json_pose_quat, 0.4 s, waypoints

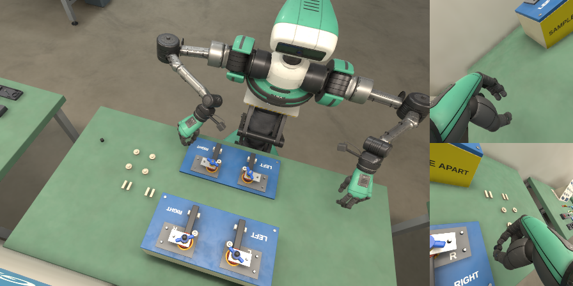R 430 -311 97, 0 -1 -100, 72 -69 1, 3, tips 15 35 124, 16 60 125, 7 45 65, -10 42 58, -21 41 53. L 501 302 152, 1 -1 -100, -100 0 -1, 32, tips 15 -23 124, 24 -70 126, 6 -70 126, -10 -40 66, -21 -39 60. Base. Camera 947 -126 990, -52 -8 -85, -27 96 8
{"right": {"position": [0.430, -0.311, 0.097], "rotation": [0.004, 0.919, 0.394, -0.001], "gripper": 0.003, "thumb": [0.015, 0.035, 0.124], "index": [0.016, 0.060, 0.125], "middle": [0.007, 0.045, 0.065], "ring": [-0.010, 0.042, 0.058], "little": [-0.021, 0.041, 0.053]}, "left": {"position": [0.501, 0.302, 0.152], "rotation": [0.000, -0.709, 0.706, -0.005], "gripper": 0.032, "thumb": [0.015, -0.023, 0.124], "index": [0.024, -0.070, 0.126], "middle": [0.006, -0.070, 0.126], "ring": [-0.010, -0.040, 0.066], "little": [-0.021, -0.039, 0.060]}, "base": [0.000, 0.000, 0.000]}

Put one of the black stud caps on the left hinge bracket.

{"right": {"position": [0.447, -0.196, 0.114], "rotation": [-0.003, 0.874, 0.487, -0.002], "gripper": 0.000, "thumb": [0.016, 0.045, 0.121], "index": [0.017, 0.052, 0.122], "middle": [0.007, 0.045, 0.063], "ring": [-0.010, 0.043, 0.057], "little": [-0.021, 0.042, 0.051]}, "left": {"position": [0.500, 0.302, 0.152], "rotation": [0.000, -0.708, 0.706, -0.006], "thumb": [0.015, -0.022, 0.124], "index": [0.024, -0.069, 0.126], "ring": [-0.009, -0.040, 0.065]}}
